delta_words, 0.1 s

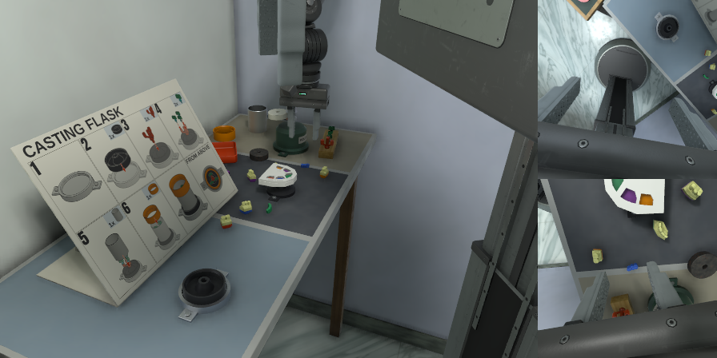R 83 407 982, 0 100 0, -96 0 27, 48. L 8 96 431, 0 100 0, -16 0 99, 110. Base. Camera 519, 0 48 88, 100 1 0

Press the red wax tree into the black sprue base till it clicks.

R right 32 down 6 away 47 tipaway 0 L right 0
